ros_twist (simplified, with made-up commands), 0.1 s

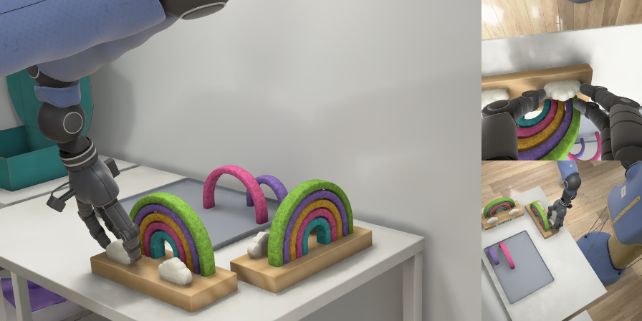R 550 -26 868, 32 16 -93, -26 96 8, 55, tips 0 -40 176, 15 42 178, -15 33 177. Camera 280 -1357 1389, 34 90 -27, 93 -37 -6

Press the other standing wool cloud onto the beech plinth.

twist: {linear: {x: 0.000, y: 0.000, z: 0.000}, angular: {x: 0.00, y: 0.00, z: 0.00}}
gripper: {position: 0.053}
thumb: {thumb_x: 0.000, thumb_y: -0.019, thumb_z: 0.009}
index: {index_x: 0.000, index_y: 0.031, index_z: 0.007}
middle: {middle_x: 0.000, middle_y: -0.010, middle_z: 0.003}
